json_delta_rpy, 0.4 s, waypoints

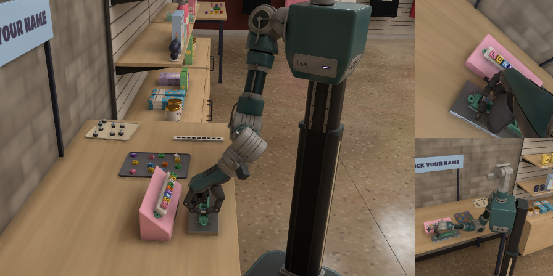R 540 -79 35, 4 -1 -100, 55 -83 3, 4, tips 18 33 106, 18 59 108, 6 45 62, -10 42 56, -22 41 51. Base. Camera 1329 456 678, -76 -51 -41, -56 83 2

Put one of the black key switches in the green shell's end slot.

{"arm": {"position": {"x": 0.0, "y": 0.8, "z": -7.3}, "grip": 0.00, "thumb": {"thumb_x": -0.2, "thumb_y": 4.9, "thumb_z": -3.0}, "index": {"index_x": 1.4, "index_y": -6.5, "index_z": -3.7}, "middle": {"middle_x": 0.0, "middle_y": 0.0, "middle_z": -0.1}, "ring": {"ring_x": -0.5, "ring_y": -0.5, "ring_z": 0.5}, "little": {"little_x": 0.7, "little_y": -0.9, "little_z": 0.7}}}
